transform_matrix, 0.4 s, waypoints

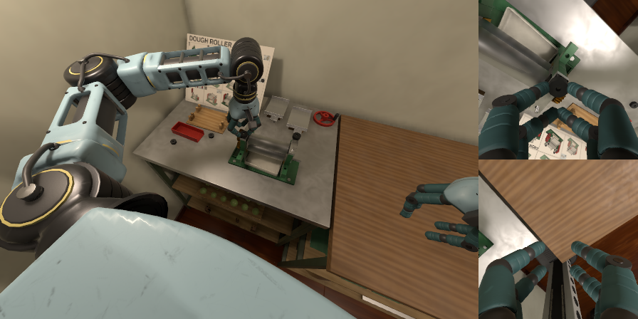R 371 -265 214, 0 0 -100, -51 -86 0, 32, tips 19 -24 131, 19 24 131, -19 24 131, -19 -25 131. L 455 206 174, 9 8 -99, -67 74 -1, 18, tips 18 17 130, 19 -17 131, -19 -6 127, -19 5 127. Base. Head 29 56. Camera 116 33 557, 49 27 -83, 48 -88 0
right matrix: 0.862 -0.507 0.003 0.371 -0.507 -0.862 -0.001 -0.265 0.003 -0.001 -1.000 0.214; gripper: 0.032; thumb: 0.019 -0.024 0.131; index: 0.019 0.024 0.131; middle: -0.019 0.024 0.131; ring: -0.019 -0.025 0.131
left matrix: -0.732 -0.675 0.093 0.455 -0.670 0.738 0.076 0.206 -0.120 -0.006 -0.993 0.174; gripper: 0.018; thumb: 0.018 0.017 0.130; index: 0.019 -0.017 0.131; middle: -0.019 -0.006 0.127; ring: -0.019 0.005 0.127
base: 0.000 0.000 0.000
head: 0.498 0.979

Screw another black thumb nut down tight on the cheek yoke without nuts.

right thumb: 0.019 -0.025 0.131; middle: -0.019 0.025 0.131
left matrix: -0.706 -0.703 0.089 0.455 -0.698 0.711 0.080 0.206 -0.120 -0.006 -0.993 0.174; gripper: 0.025; thumb: 0.019 0.022 0.130; index: 0.019 -0.022 0.131; middle: -0.019 -0.011 0.127; ring: -0.019 0.010 0.127
head: 0.497 0.979
